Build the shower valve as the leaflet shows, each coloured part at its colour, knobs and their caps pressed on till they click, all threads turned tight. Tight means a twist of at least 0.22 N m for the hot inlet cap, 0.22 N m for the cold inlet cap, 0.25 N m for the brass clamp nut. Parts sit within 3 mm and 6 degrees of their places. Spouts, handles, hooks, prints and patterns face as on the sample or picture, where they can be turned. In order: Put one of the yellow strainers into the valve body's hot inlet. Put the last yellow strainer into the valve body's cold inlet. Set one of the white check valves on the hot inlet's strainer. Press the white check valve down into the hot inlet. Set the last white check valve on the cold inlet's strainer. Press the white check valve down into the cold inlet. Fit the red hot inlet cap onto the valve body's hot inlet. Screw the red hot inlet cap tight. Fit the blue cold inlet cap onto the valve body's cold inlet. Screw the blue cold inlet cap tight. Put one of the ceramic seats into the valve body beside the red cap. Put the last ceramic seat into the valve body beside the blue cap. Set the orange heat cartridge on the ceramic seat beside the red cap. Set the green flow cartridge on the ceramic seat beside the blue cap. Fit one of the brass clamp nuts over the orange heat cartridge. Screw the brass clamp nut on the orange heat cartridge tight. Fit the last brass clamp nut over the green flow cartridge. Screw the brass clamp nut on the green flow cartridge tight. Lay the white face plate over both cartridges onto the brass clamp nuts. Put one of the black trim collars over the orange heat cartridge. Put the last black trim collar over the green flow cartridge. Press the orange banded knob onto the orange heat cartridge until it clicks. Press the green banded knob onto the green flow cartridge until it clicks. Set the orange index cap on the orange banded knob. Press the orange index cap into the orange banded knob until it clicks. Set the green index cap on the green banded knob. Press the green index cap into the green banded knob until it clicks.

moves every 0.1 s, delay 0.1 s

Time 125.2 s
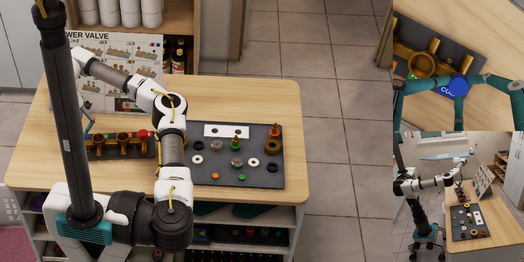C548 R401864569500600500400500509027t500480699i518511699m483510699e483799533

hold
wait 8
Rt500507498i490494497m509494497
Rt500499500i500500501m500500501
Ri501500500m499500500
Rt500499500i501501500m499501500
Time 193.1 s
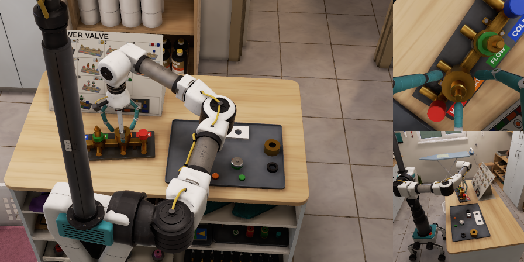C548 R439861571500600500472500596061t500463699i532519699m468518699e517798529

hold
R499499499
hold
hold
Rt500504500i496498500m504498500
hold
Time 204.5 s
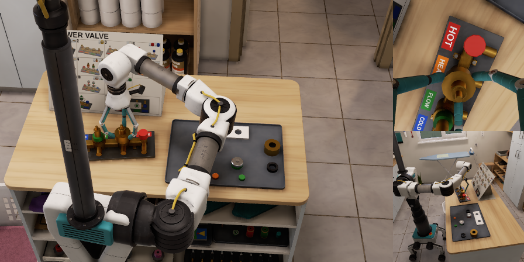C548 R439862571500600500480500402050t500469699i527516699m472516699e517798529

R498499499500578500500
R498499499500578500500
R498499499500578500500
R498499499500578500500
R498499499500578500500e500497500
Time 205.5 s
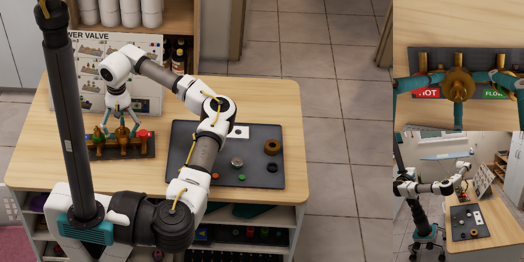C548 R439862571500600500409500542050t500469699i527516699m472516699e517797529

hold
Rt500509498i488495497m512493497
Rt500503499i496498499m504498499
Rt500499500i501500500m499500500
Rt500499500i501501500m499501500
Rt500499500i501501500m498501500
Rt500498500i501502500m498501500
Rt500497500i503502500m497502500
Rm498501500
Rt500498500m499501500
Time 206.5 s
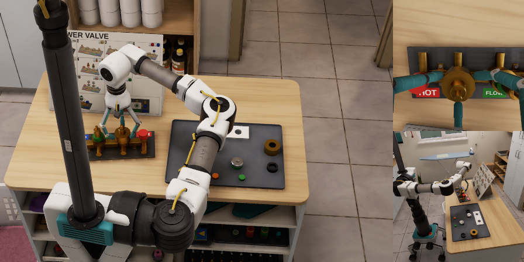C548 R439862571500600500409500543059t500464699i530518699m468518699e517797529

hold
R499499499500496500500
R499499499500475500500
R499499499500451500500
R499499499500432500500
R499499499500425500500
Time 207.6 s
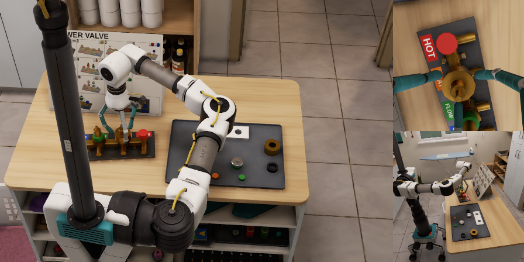C548 R439862571500600500445500417061t500463699i532518699m468518699e517798529

R499499499500422499500
R499499499500422499500
R499499499500422500500
R499499499500422500500
R499499499500422500500
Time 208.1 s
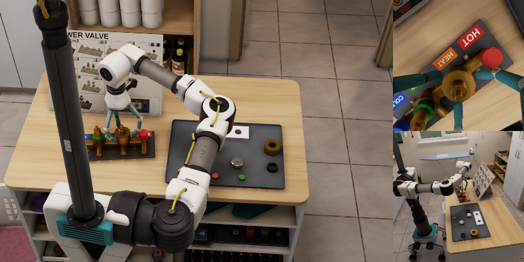C548 R439862571500600500550500414061t500463699i532518699m468518699e517798529

R499499499500422500500
R498499500500422500500
R499499500500422500500
R499499499500422500500
R499499499500422500500
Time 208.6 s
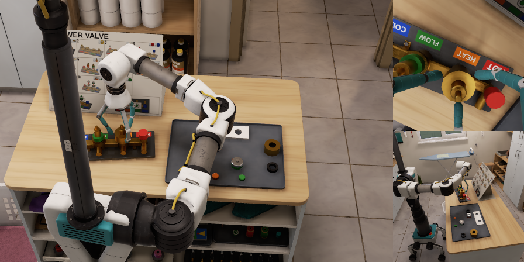C548 R439862571500600500600500507061t500463699i532518699m468518699e517798529

R499499499500422500500
R499499499500422500500
R499500499500422500500
R499499499500422500500
R498499499500422500500
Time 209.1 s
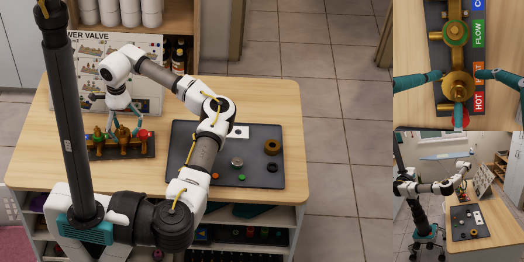C548 R439862571500600500538500593061t500463699i532518699m468518699e517798529

R498499499500422500500
R498499499500426500500
R499499499500446500500
hold
hold
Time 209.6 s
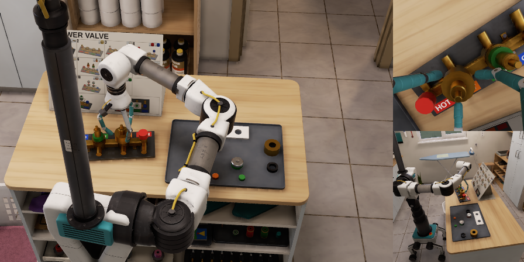C548 R439862571500600500444500583061t500463699i532518699m468518699e517798529

hold
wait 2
Rt500505500i496498500m504498500
hold
Rt500505500i496498500m504498500
Rt500505500i496498500m504498500
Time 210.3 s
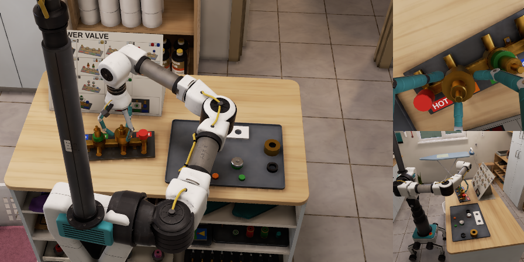C548 R439862571500600500440500580055t500467699i530517699m471517699e517798529

Rt500501500i500500501m501500500
Rt500505499i494497499m506496499
Rt500509498i488493497m512493497
Rt500513496i483491495m517490495
R498499500500513500500t500512497i484491496m516491496
R498499500500537500500
R498499500500559500500
R499499499500572500500i484493496
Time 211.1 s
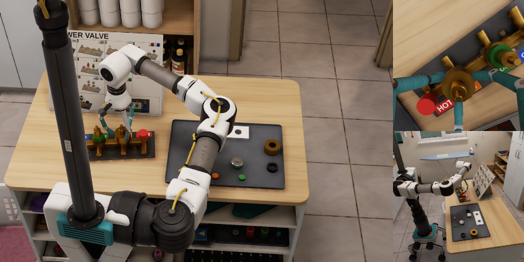C548 R439862571500600500459500591050t500469699i528515699m473516699e517798529

R499499499500577500500
R499499499500578500500
R499499500500578500500
R499499500500578500500
R499499500500578500500
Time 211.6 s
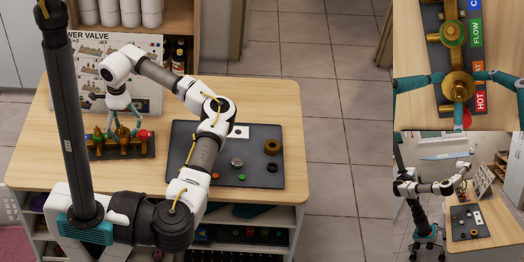C548 R439862571500600500562500579050t500469699i528515699m473516699e517798529

R499499499500578500500
R499499499500578500500
R499499499500578500500
R499499499500579500500
R499499499500579500500
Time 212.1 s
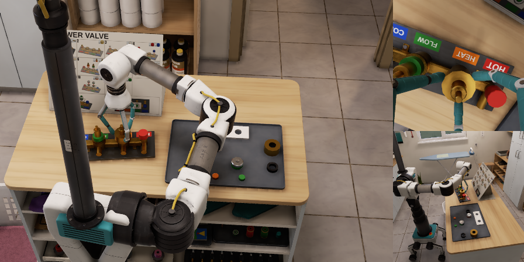C548 R439862571500600500598500480050t500469699i528516699m473516699e517798529

R499499499500579500500
R499499499500578500500
R499499499500578500500
R499499499500578500500
R499499499500578500500
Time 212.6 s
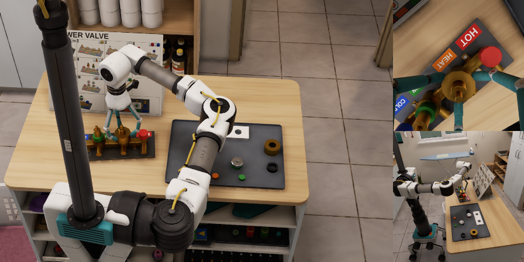C548 R439862571500600500524500403050t500469699i528516699m473516699e517798529

R499499499500578500500
R498499499500578500500
R498499499500578500500
R498499499500578500500
R498499499500578500500
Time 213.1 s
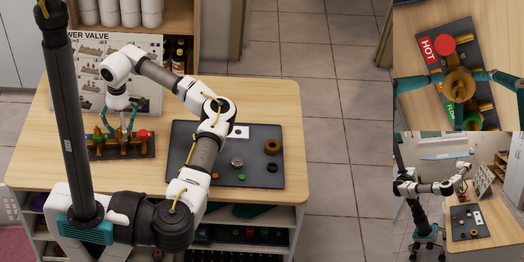C548 R439863571500600500424500435050t500469699i528516699m473516699e517799529

R498499499500578500500
R498499499500578500500e500497500
R498499499500565500500
R499499499500542500500
hold
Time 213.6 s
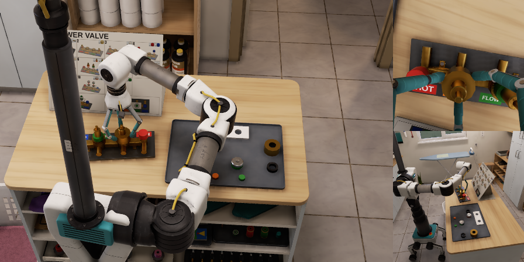C548 R439863571500600500406500534050t500469699i528515699m473516699e517798529

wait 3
Rt500508498i488495497m511493497
Rt500503499i496498499m504497499
Rt500499500i501500500m499500500
Rt500499500i501501500m499501500
Rt500498500i501501500m499501500
Rt500498500i502501500m498501500
Rt500497500i503502500m497501500
Rm498501500
R498499500500496500500
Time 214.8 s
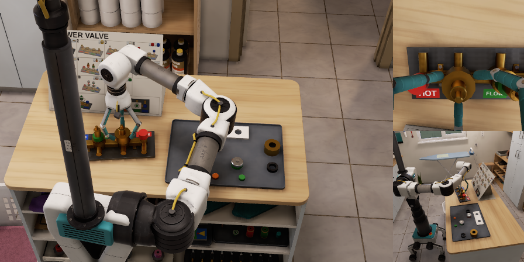C548 R439863571500600500410500543058t500465699i531517699m469517699e517798529

R498499500500475500500m499501500
R498499499500451500500t500499500
R499499499500433500500
R499499499500425499500
R499499499500423499500t500499501
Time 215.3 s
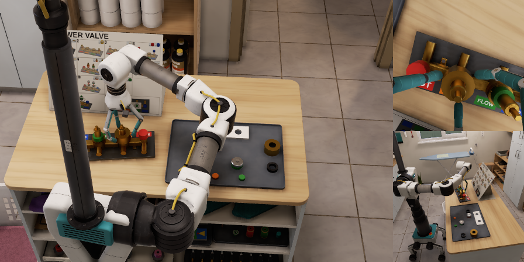C548 R439863571499600500400499501061t500463699i532518699m468518699e517798529

R499499499500422500500
R499499499500422500500
R499499499500422500500
R499499499501423500500
R499499499501423500500
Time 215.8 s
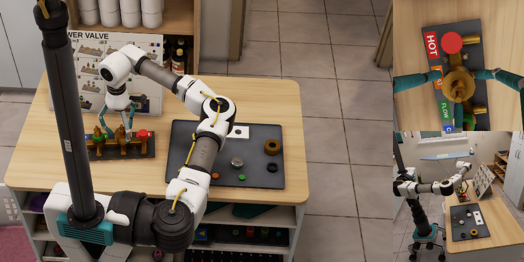C548 R439863571500600500454500411062t500462700i532518699m468518699e517798529

R499499499500422500500
R499500499500422500500
R498500499500422500500
R498499500500422500500
R499499500500422500500
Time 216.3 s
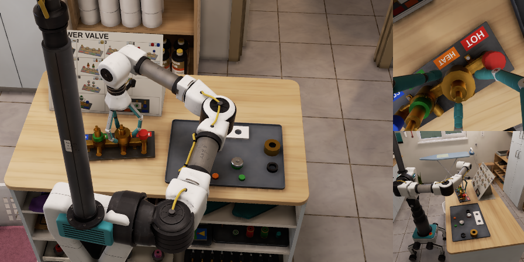C548 R439863571500600500559500419062t500462700i532518699m468518699e517798529

R499499499500422500500
R499499499500423500500
R499499499500427500500
R499499499500447500500
hold
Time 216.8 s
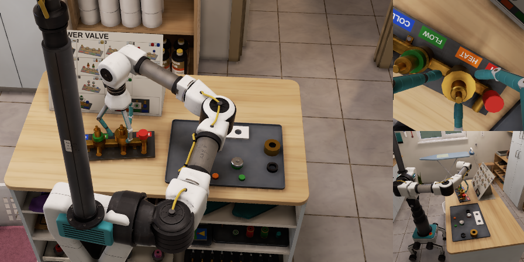C548 R439863571500600500599500516062t500462700i532518699m468518699e517798529

R499499499500489500500
hold
hold
hold
Rt500505500i496498500m504498500
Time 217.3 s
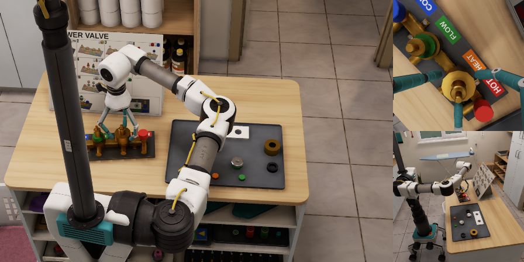C548 R439863571500600500591500541062t500462700i532518699m468518699e517798529

hold
Rt500505500i496498500m504498500
Rt500506500i496498500m504498500
Rt500501500i500501500m500500501
Rt500506498i492496498m508496498
Rt500512497i484491496m516491496
Rt500518495i478487494m522487493
R499499499500513500500
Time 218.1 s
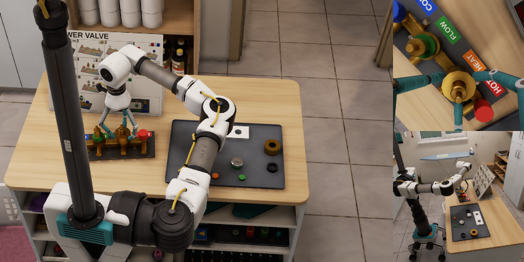C548 R439863571500600500591500541050t500469699i528516699m472516699e517798529

R499499499500537500500
R499499499500559500500t500516496
R499499500500572500500
R499499499500575500500
R499499499500577500500
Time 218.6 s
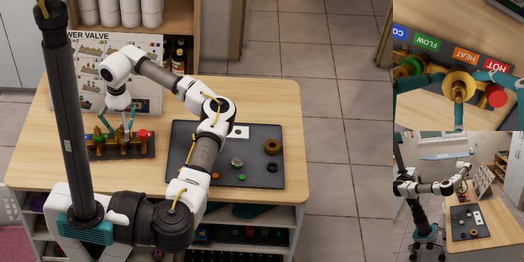C548 R439863571500600500598500479050t500469699i528515699m473516699e517798529

R499499499500577500500
R499499499500577499500
R499499499500577499500
R499499499500577500500
R499498499500577500500
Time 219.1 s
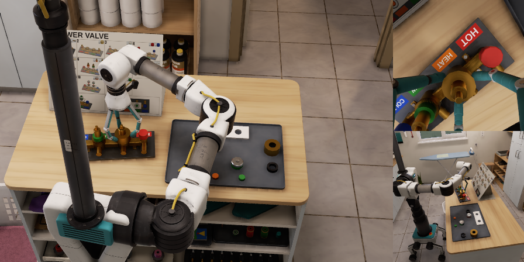C548 R439863571500600500526500403050t500469699i528515699m473516699e517798529

R499498499500577500500
R499499499500577500500i478490494
R499499499500577500500
R499498498500564500500
R499498498500541500500i476493494m518484494
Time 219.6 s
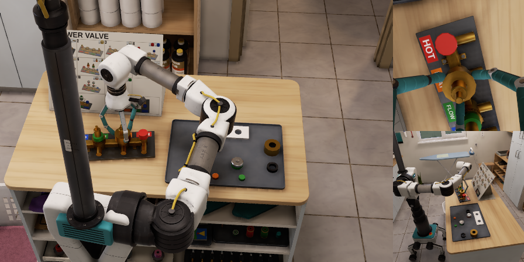C548 R439863572500600500426500433050t500470699i529512699m475519699e517798529

Ri474497494m516481494
Ri474502494m514477494
Ri473504494m513475494
Ri473505494m513474493
R497499500t500511498i483498496m514486496
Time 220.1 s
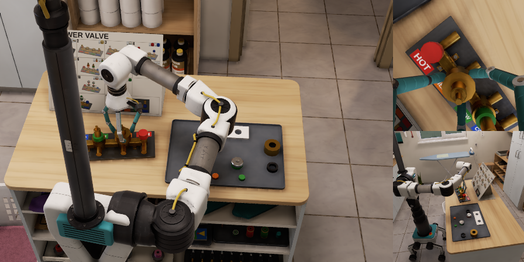C548 R440863571500600500412500453049t500470699i529509699m474520699e517798529

Rt500504499i495497499m505495499
Rt500501500i503496500m502503500
Rt500500499i503496500m500503500
R499499500t500499500i503496500m499503500
Rt500499500i503497500m498502500
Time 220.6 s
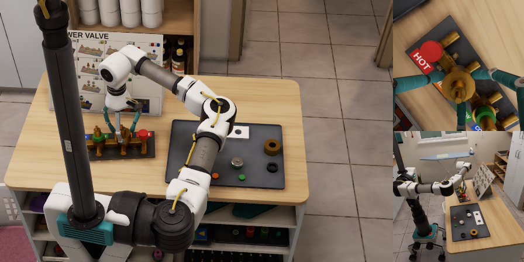C548 R439863571500600500412500453053t500467699i530513699m474522699e517798529

Rt500495500i506502500m495502500
Rt500493500i506507500m493500500
Rt500495500i503507500m494499500
Ri500505500m496498500
R499498499
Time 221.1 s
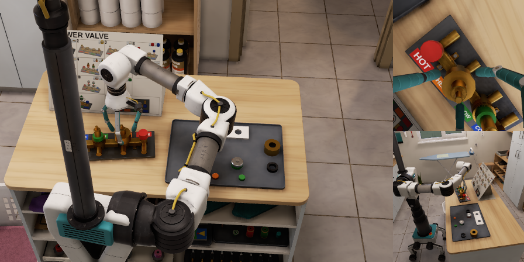C548 R439863571500600500412500453067t500460699i536518699m467522699e517798529

R499492499m499499500
R499482499i500501500
R500467499500499500500
R503454499500497500500
R520451498500491500500
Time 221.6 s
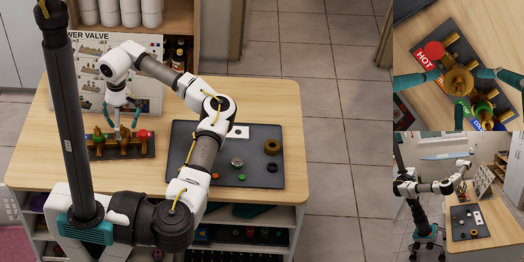C548 R439857571500600500412500453067t500460699i535520699m466521699e517796529

R539457497500484500500
R557470496500478500500
R567482495500473500500
R571492495500469499500
R572497495500466499500
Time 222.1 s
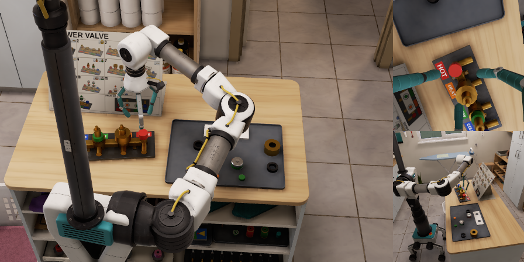C548 R458843571499600500427500431067t500460699i535520699m466521699e529789523

R571502495500464499500
R571504494500462499500
R571507495500460499500
R571508495500458499500
R570510495500457499500
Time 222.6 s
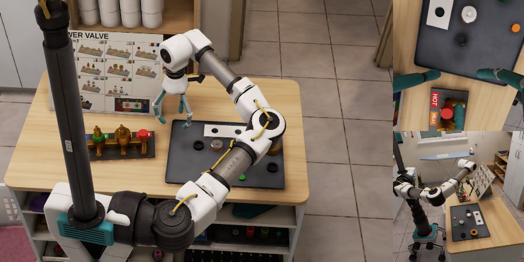C548 R489844570500600500472500404067t500460699i535520699m466521699e549792511

R570511495500456500500
R570512495500456500500
R570512495500456500500
R570514495500457499500
R569515495500457499500
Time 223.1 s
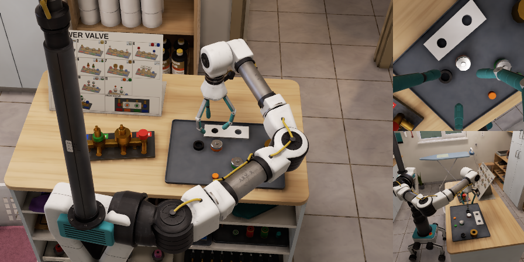C548 R519849569499600500534500406067t500460699i535520699m466521699e563796497

R569516495500458499500
R569517495500460499500e516504473
R569519495501462499500
R568520495501464500500
R564522495501466500500
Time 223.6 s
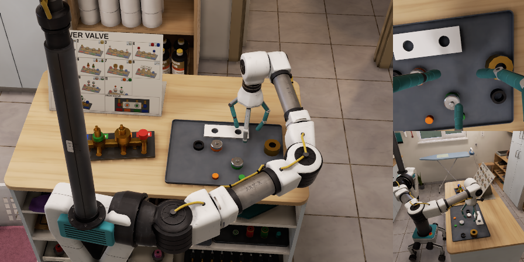C548 R548857569500600500580500439067t500460699i535520699m466521699e571798485

R558523495500469500500
R543521496500473499500
R527518497500478499500
R512512499501486499500
hold
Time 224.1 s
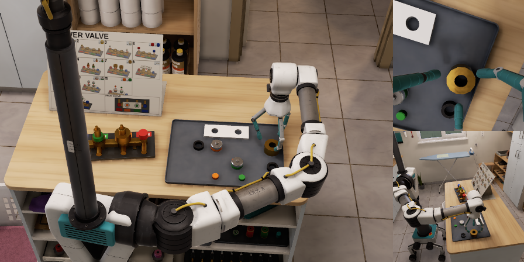C548 R568866568499600500597501475067t500460699i535520699m466521699e574801479

hold
hold
hold
R498506499
R498512499
R498515499
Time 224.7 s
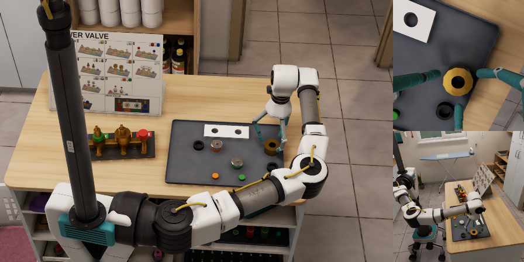C548 R569868568500600500598500479067t500460699i535520699m466521699e575802479

R499513500
hold
hold
R498500499
hold
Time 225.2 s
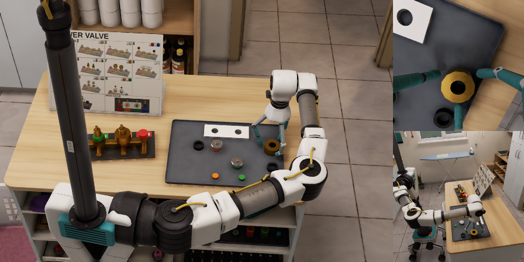C548 R569873568500600500598500479067t500460699i535520699m466521699e575804479

hold
R499498499
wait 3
R499498499
hold
hold
Rt500504500i496498500m504497500
hold
Rt500504500i496498500m504497500
Rt500504500i496498500m504497500
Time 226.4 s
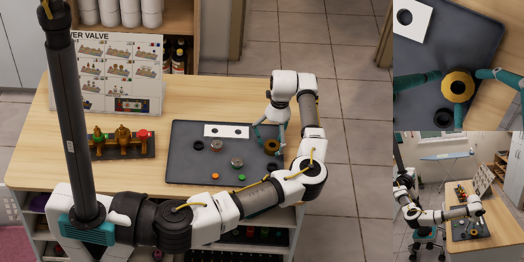C548 R569873568500600500598500479061t500463699i533518699m468519699e575804479

Rt500504500i496498500m504498500
Rt500504500i496498500m504498500
Rt500499500i496498500m499500500
Rt500500501i499499500m501499500
Rt500505499i494497498m507496498
Rt500510498i489494497m513493497
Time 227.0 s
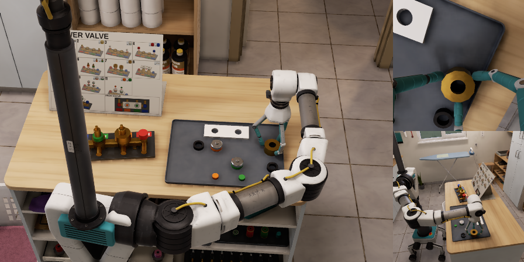C548 R569873568500600500598500479054t500466700i528516700m471517700e575804479

Rt500512497i486492496m515491496
Rt500510498
R497495499500498500500
R495491499500496500500
R486485499500491500500
R474480500500486500500
R458477501500481500500
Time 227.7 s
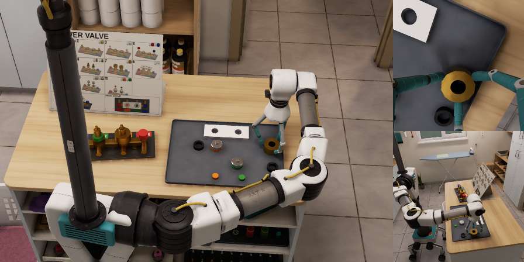C548 R568871568500600500598500483051t500468699i527515699m472516699e575804479

R444475502500477500500
R435474502500474500500
R430475502500472500500e490491520
R429476502500470500500
R429477502500468500500
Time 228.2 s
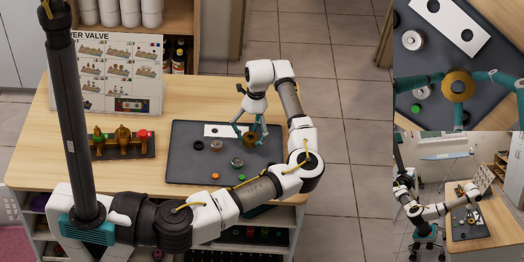C548 R546862568500600500599500515051t500468699i527515699m472516699e572801484

R428479501499467500500
R428479502500465500500
R428480502500464500500
R428480502500463500500
R428480502500462501500
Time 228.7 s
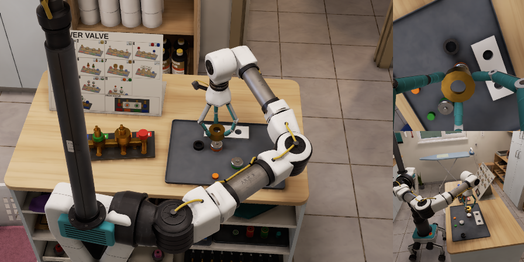C548 R517854569500600500581500559051t500468699i527515699m472516699e564797495

R427481502500462501500
R428482502500462501500e467490534
R428483502500462500500
R428483502500462500500
R427484502500463500500e458480531
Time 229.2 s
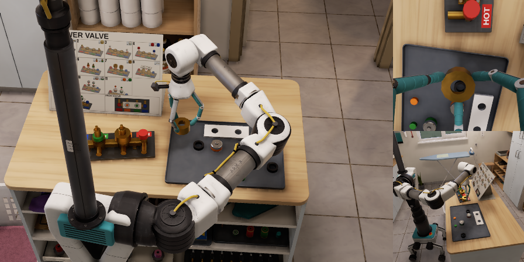C548 R487847569500600500538500592051t500468699i527515699m472516699e550793510

R427485502500464500500e456480529
R427486502500465500500i486493497e454481527
R427487501500465501500
R427488502500467501500
R426490502500468501500
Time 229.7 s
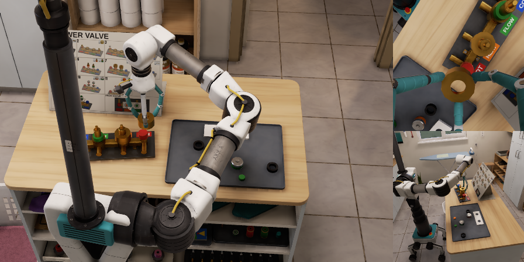C548 R458841569500600500487500599050t500468699i527516699m472516699e530786522

R426491501501471500500
R428495501501473500500
R432501501501475500500
R444508501501479501500m515492496
R463515501501483501500
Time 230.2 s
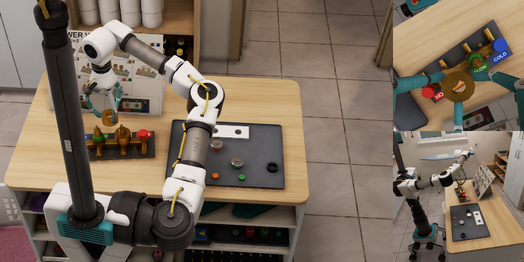C548 R428839569500600499447501585050t500468699i526516699m472516699e505784530

R481515500501489501500
R494509499500494500500
R498503499
R499500499500499500500
R499499499
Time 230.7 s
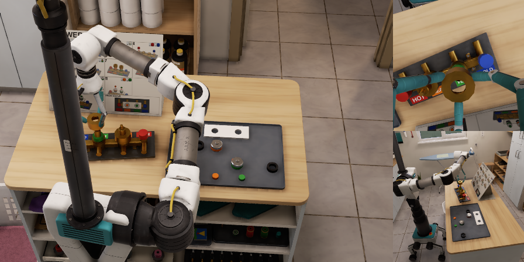C548 R418844569500600500434500575050t500468699i527516699m472517699e498786532

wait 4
R499499499
hold
hold
R498501499t500511498i485492496m516491496
R497503499i484492496m517491496
